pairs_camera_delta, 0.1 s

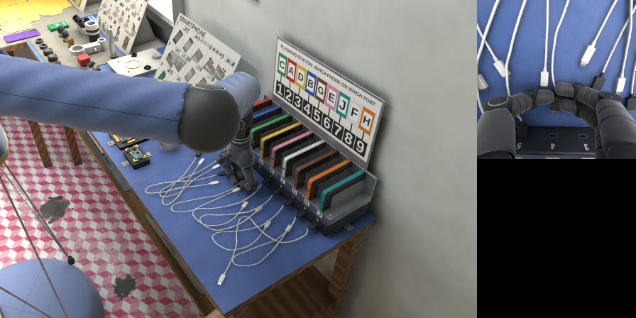R 6 77 1428, 1 74 68, -55 -56 62, 4, tips 0 -16 158, 15 6 159, -15 16 160. Base. Camera 1001, 1 -75 -66

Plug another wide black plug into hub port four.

position x=+0 y=+0 z=+1 rotation rx=+0.0 ry=-0.1 rz=+0.0 grip=-4 thumb thumb_x=+0 thumb_y=+8 thumb_z=-4 index index_x=+0 index_y=-4 index_z=-2 middle middle_x=+0 middle_y=-9 middle_z=-3 | base forward=+0 left=+0 turn_left=+0.0
